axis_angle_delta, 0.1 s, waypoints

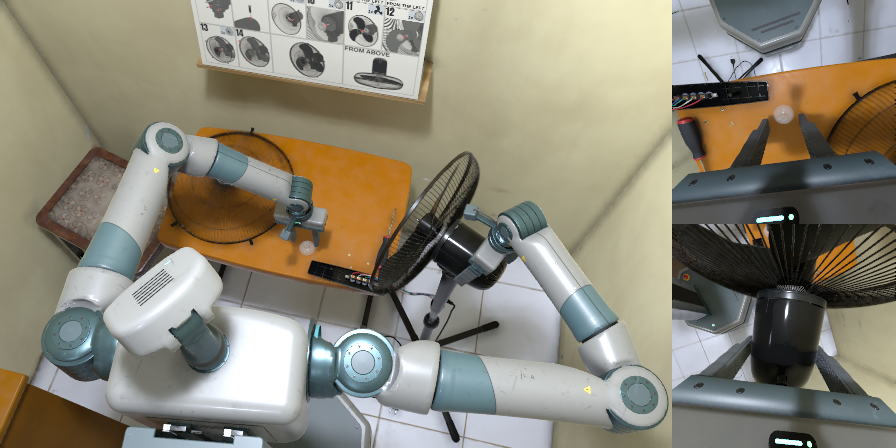R 380 -478 983, 11 15 -98, 82 -57 1, 108. L 526 -61 718, 0 0 -100, 15 99 0, 55. Base. Camera -163 -246 2259, 43 6 -90, 8 -100 -3

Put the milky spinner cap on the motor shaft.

right position: 0.0 0.1 0.0; rotation: 0.69 -0.51 -0.51 0.4; gripper: 9.8
left position: 0.1 -0.1 -2.3; rotation: -0.40 0.81 -0.42 1.0
base: 0.0 0.0 0.0
